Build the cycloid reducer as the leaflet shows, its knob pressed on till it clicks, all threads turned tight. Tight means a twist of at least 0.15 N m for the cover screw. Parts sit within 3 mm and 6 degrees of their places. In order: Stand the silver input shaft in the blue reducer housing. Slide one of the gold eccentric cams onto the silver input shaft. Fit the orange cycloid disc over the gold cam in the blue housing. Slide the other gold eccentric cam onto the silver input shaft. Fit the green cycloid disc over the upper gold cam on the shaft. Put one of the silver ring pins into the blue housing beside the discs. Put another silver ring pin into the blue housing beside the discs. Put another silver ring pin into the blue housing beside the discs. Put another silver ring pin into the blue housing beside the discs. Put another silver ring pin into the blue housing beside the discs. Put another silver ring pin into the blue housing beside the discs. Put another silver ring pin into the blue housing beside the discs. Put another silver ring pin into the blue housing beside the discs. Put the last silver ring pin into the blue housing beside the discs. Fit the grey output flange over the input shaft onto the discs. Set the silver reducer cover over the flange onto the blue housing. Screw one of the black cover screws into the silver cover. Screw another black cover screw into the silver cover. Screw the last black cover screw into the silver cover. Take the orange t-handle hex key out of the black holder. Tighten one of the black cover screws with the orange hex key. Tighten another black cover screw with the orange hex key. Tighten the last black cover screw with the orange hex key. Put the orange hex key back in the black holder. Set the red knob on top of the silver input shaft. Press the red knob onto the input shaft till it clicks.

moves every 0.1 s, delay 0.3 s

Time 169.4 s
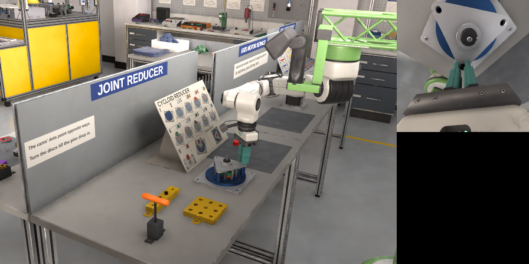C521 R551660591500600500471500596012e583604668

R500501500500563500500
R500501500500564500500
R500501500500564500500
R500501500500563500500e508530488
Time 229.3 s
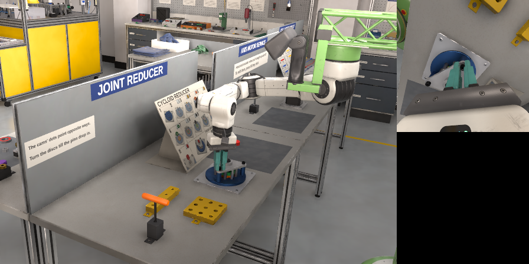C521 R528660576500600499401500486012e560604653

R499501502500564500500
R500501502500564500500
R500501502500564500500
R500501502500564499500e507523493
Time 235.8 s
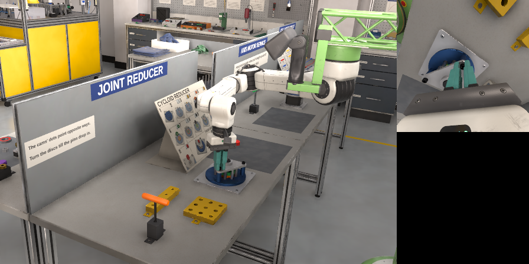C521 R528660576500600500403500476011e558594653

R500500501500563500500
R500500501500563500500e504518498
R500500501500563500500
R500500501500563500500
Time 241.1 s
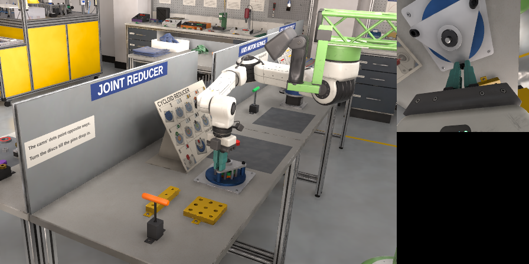C521 R528660576500600500579500439012e556585652

R500500501500550500500
R500500501500562500500
R500500501500563500500e502509501
R500500501500564500500
R500500501500564500500
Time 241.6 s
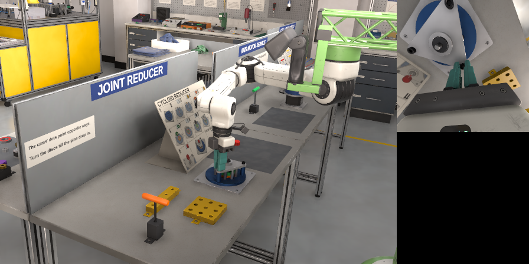C521 R528660576500600500546500411012e556585653

R500500501500564500500e503512502
R500500501500564500500
R500500501500564500500
R500500501500563500500
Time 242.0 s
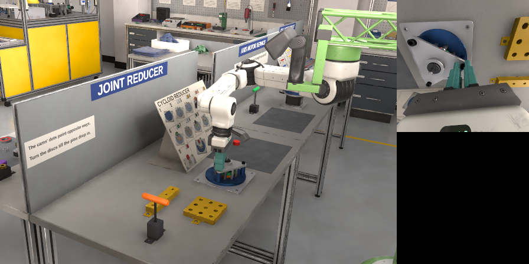C521 R528660576500600500459500409012e557589653

R500500501500563500500e504516501
R500500501500563500500
R500500501500564500500
R500500501500563500500
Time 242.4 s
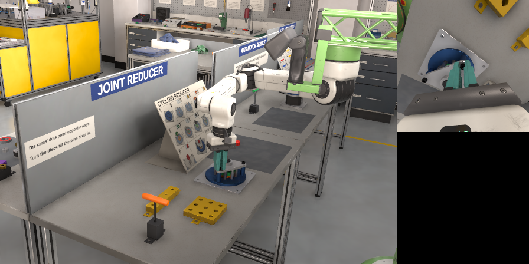C521 R528660576500600500403500475012e557593653

R500500501500563500500
R500500501500563500500e504516499
R500500501500564500500
R500500501500563500500
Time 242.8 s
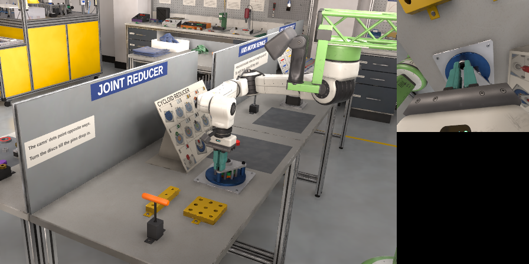C521 R528661576500600500420500560012e559599653

R500500501500563500500
R500500501500563500500e505520497
R500500501500563500500
R500500501500563500500
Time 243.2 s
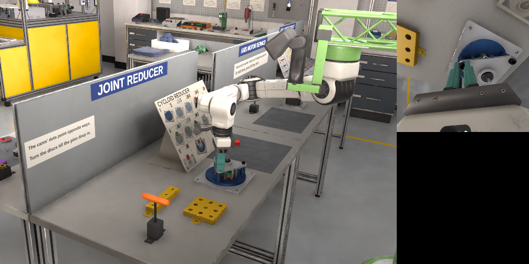C521 R528661576500600500497500600012e560605652

R500500501500563500500
R500500501500563500500e506523493
R500500501500563500500
R500500501500559500510
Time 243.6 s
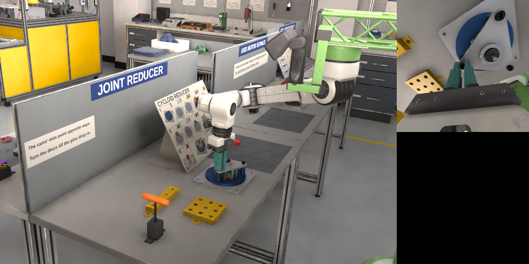C521 R528661576500600500577500564012e562613651

R500500501500538500505
R500500501500515500500
hold
R500500499500496500500
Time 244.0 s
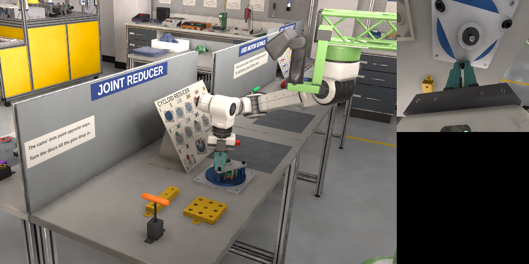C521 R528661576500600500599500486012e564622648

R500500499500475500500
R500500500500452500500
R500499500500440500500
R501500500500438500500e495480506
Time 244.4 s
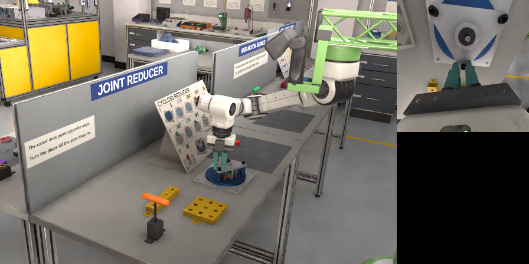C521 R528661577500600500599500485017e565623648

R501500500500438500500
R500499500500438500500
R500499500500437500500
R500500500500437500500e496484502
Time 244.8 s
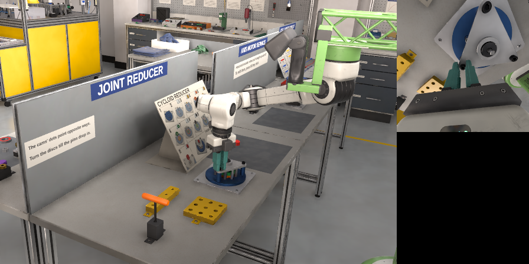C521 R528661576500600500577500563017e563615650

R500500500500438500500
R500499500500438500500
R500499500500438500500
R500500500500437500500e498487503
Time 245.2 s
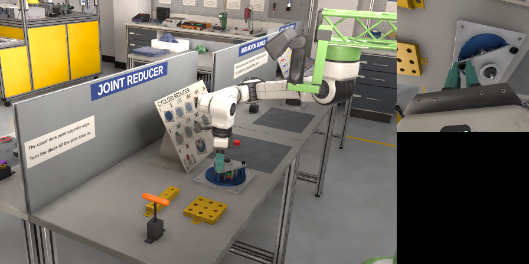C521 R528661576500600500499500600017e561607652

R500500500500437500500
R500499500500438500500
R500499500500438500500
R501500500500438499500e498488501
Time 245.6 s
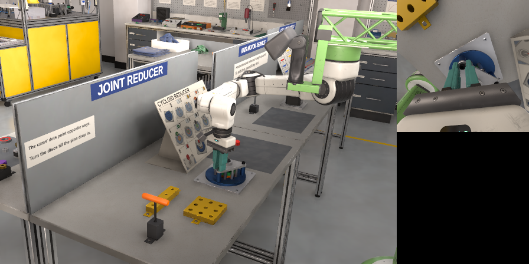C521 R528661576500600500422500562017e559600653

R501500500500437499500
R500500500500437500500
R499499500500438500500e498491500
R500499500500438500500
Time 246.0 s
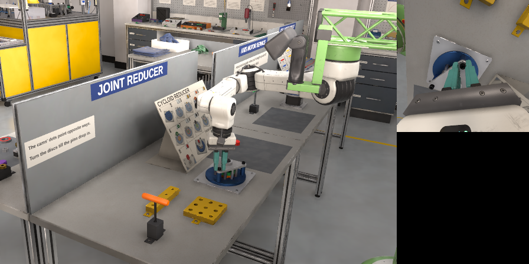C521 R528661577500600500402500478017e558595653

R500500500500438500500
R500500500500437500500
R501500500500437500500
R501499500500438500500e499493499
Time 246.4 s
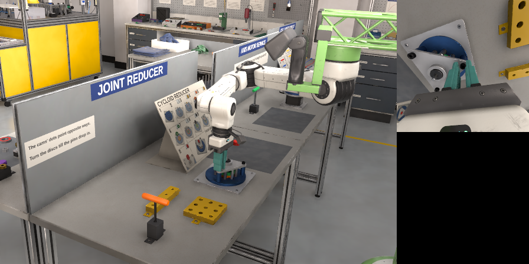C521 R528661577500600500455500410017e557590653

R500499500500438500500
R500500500500441500483
R500500500500460500500
R500500500500481500500
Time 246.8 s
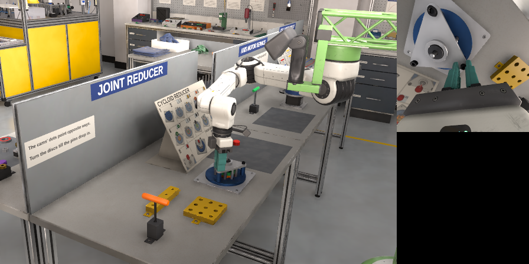C521 R528661576500600500542500409017e556586653

hold
hold
hold
hold
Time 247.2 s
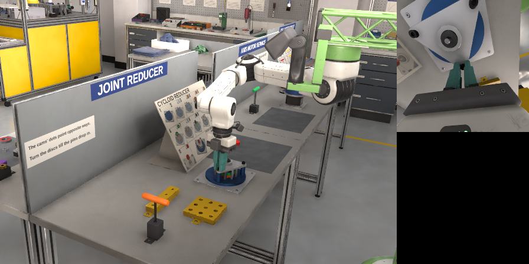C521 R529661576500600500579500439011e556584652

hold
R500500500501525500500
R500500500501550500500e501508502
R499500500500562500500
R499500501500563500500
R499500501500563500500
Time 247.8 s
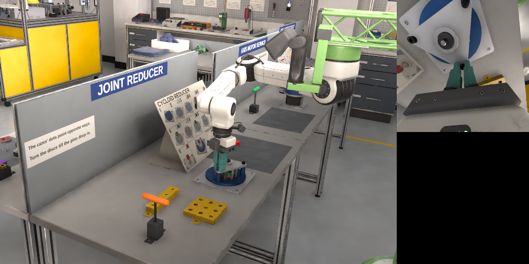C521 R529661576500600500564500423011e556584652

R499500501500563500500e503511502
R499500501500563500500
R499500501500563500500
R499500501501563500500e503512502
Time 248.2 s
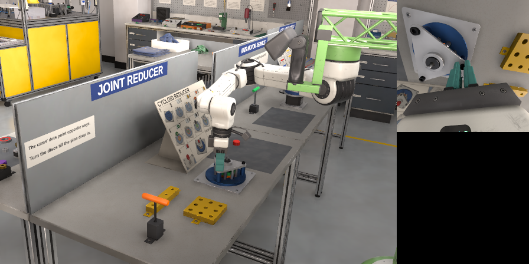C521 R529661576500600500480500402011e556588653

R500500501501563500500
R500500501501563500500
R500500501501563500500
R500500501501563500500e503515500
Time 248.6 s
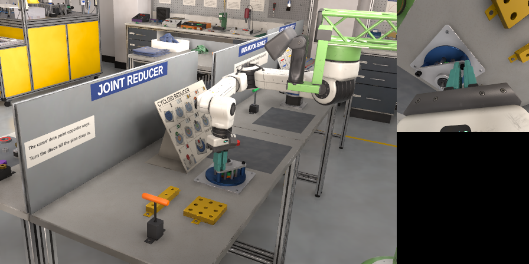C521 R528661576500600499411500454011e557592653

R500500501501563500500
R500500501500563500500
R500500501500563500500
R500500501500563500500e504516499
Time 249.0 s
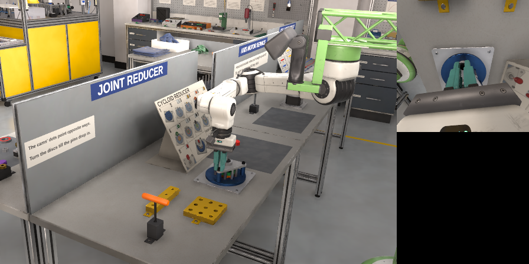C521 R528661576500600500409500541011e558598653

R500500501500563500500
R500500501500563500500
R500500501500563500500e505519497
R500500501500563500500
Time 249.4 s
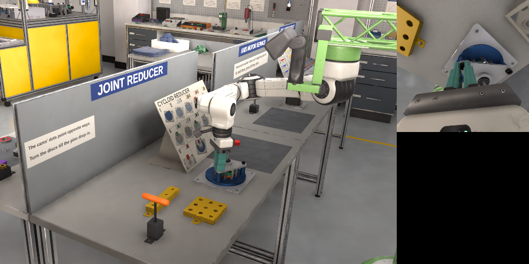C521 R528661576500600500475500597011e560604653

R500500501500563500500
R500500501500563500500
R500500500500563500500e506522494
R500500500500563500500
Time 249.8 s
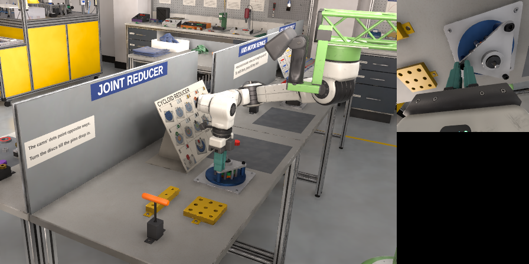C521 R528661576500600500561500580011e562611652

R500500500500559500510
R500500500500538500509
R500500500500515500500
hold
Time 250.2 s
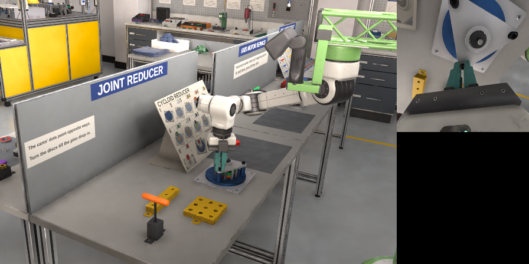C521 R528661576500600500600500503011e564620649

hold
hold
hold
hold
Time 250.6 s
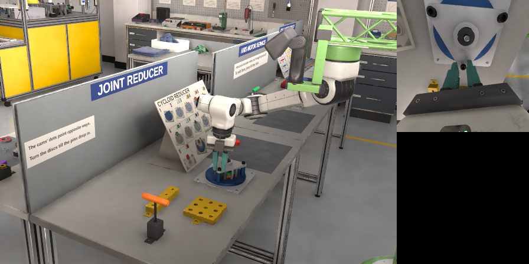C521 R528661577500600500598500479020e565623648

hold
R500491500500499500518e496489504
R499483498500497500500e489475505
R494478490500488500500e478461500
R488479479500479499500e469452492
R480479466500476499500e462455478
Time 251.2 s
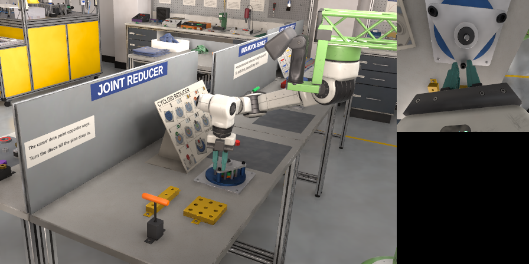C521 R528659576500600500598500481020e564621648

R475480457500478500500e461467465
R472482451499480500500
R472484451499482500500
R472486451500483500500
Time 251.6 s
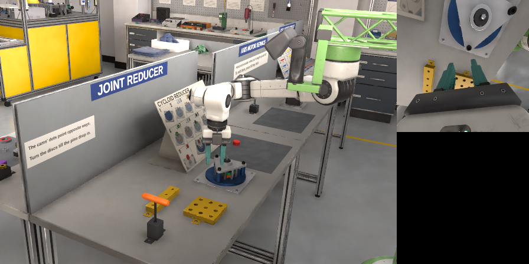C521 R522650566500600500600500508038e552604645

R471486450500484501500
R471487450500484501500
R471489450499484501500
R471490450499484500500
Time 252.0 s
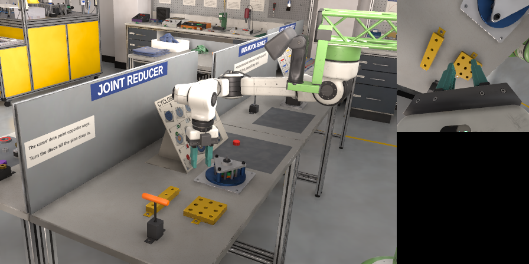C521 R510644546501600500594499534038e538596626

R470491450500484501500
R470492450500484501500
R471494451500483501500
R471496452499480501500
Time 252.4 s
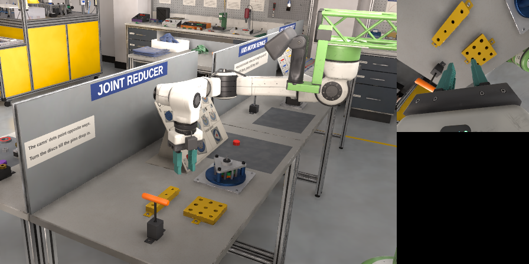C521 R497639525501600500584499554038e529590604

R472499454499478501500
R477503463500477501500
R485507475500479501500
R492510489500486501500
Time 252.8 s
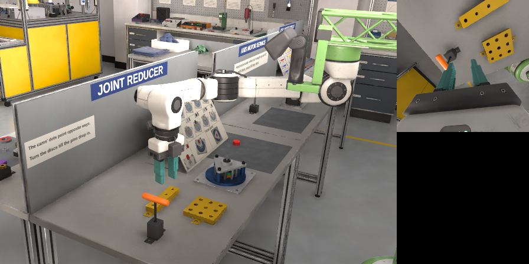C521 R485637505501600500566500575038e527585579

R496511497500493501500
R499508500
hold
R500500501500500500500
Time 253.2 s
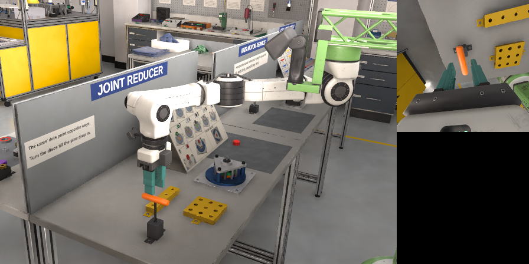C521 R479640496500600500546500589038e530584561

hold
hold
hold
R500500500
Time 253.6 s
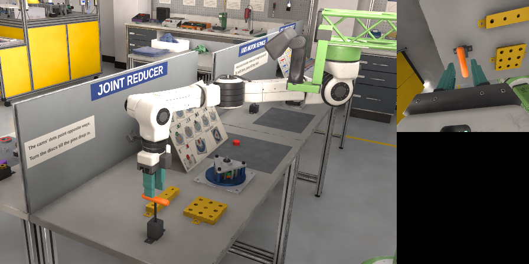C521 R479641496500600500544500590038e530585561

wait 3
R500508500500501500500
R500518500
R500529500
R500532500
R501527500
R501518500500500500462
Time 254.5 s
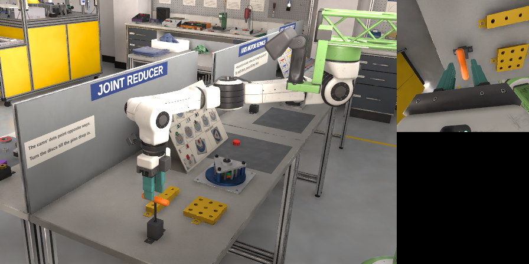C521 R479645496500600500545500589038e530587560

R500509500
hold
hold
hold
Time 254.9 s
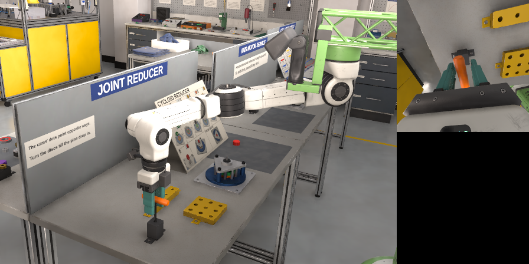C521 R479656496500600500545500589038e531592560

hold
hold
hold
hold
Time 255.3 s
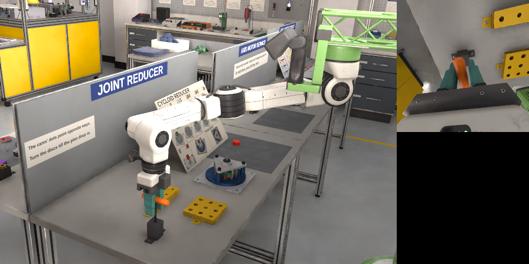C521 R479657496500600500545500589025e531593559

hold
R500491500
R500480500
R500464501
R500456501
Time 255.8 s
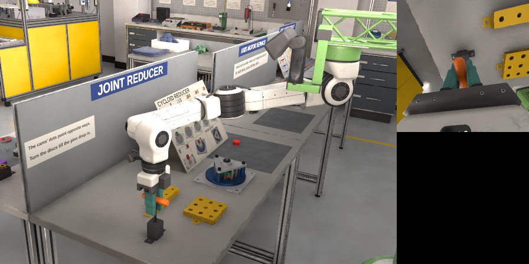C521 R479657496500600500545500589021e531593559

R501460501500496500500
R503472504500490500500
R507481515500479500500
R512484529500471500500
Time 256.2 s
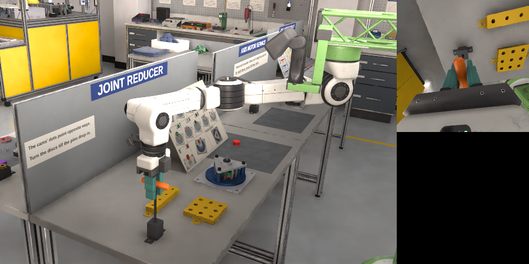C521 R479642496500600500545500589021e530586561

R517487541500469500500e490502557
R521490549500471499500
R522492553500474499500
R522493553500476499500
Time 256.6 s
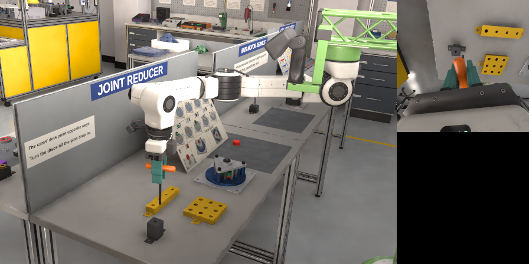C521 R482634504499600500515500599021e528582570

R523495553500478499500
R523496553500480499500
R523496554500480499500
R523496553500480500500e517505554
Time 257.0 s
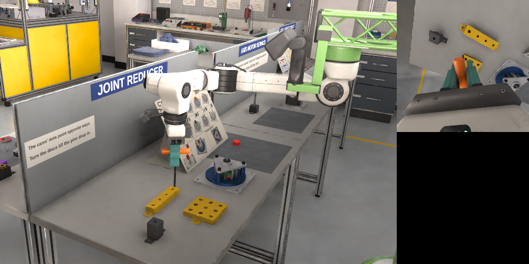C521 R492631525500600500478500598021e528583596

R523497553500481500500e520497553
R523498553501481499500e524491553
R523499554501481499500e528492552
R522499553500481499500
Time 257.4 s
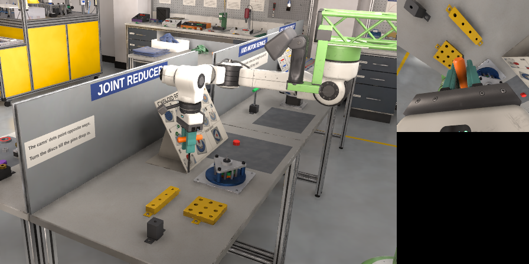C521 R502629547499600499451500587021e534584619

R522500553500480499500
R522500553500479499500
R522501553500477500500
R522503552500476500500
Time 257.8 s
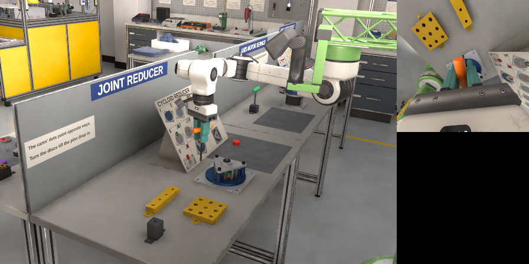C521 R511629569500600500429500571021e545581640

R521504550500473500500
R519506545500472499500e542495531
R514508533500473500500e533493521
R509508521501475500500
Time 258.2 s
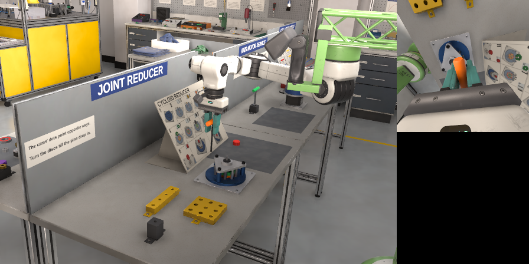C521 R521630591500600500410500544021e562583658

R504508510501482500500
R502506504500490500500
R501504501
hold
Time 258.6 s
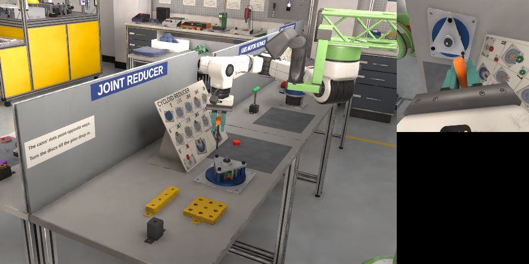C521 R526633603500600500400500508021e577582667

hold
hold
hold
hold
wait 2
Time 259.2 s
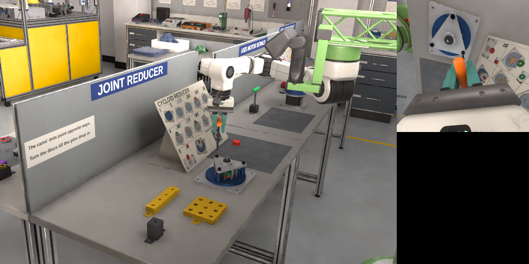C521 R527635603500600500400500503021e578583668

hold
R500506499
R500513498
R500513498500501500500
R500509499500504500500
R499505500500510500500
R499503500500516500500
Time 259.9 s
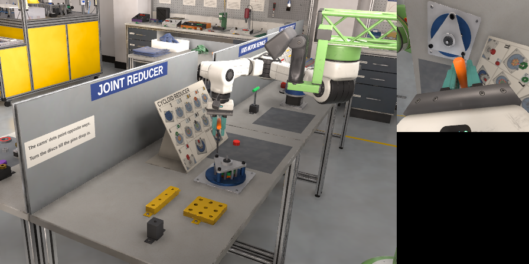C521 R527638603500600500400500503021e578585668

R499501500500521500500
R499501500500525500500
R499502500500532500500
R499502501500540500500
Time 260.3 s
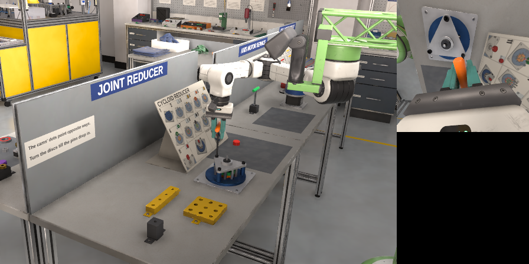C521 R526641603500600500402500519021e577586668

R499501501500548500500e501506500
R499501502500553500500
R499501502500555500500
R500500502500555500500
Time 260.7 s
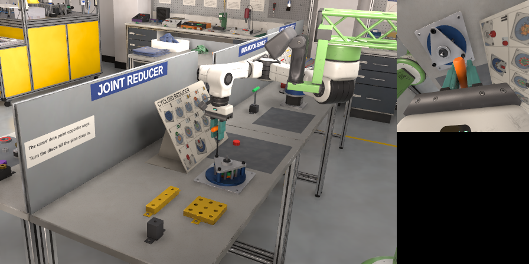C521 R526641603500600500423500564021e577587668

R500500502500555500500
R501500502500555500500
R501500502500553500500
R501500501500548500500
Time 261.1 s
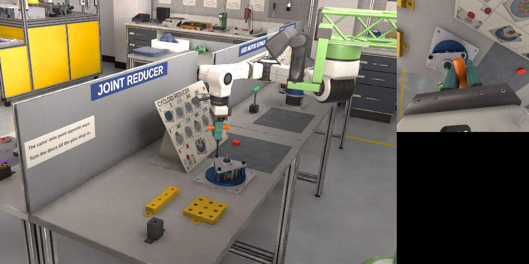C521 R526641604500600500491500600021e578588668

R501500501500540499500
R501500501500532500500e500506499
R501500501500523500500
R501500500500515500500
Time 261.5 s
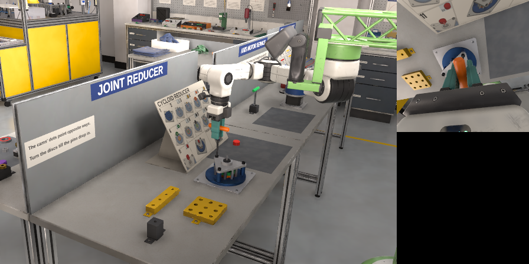C521 R526641605500600500558500581021e579589668

R501500500500508500500
R500500500500504500500
hold
hold
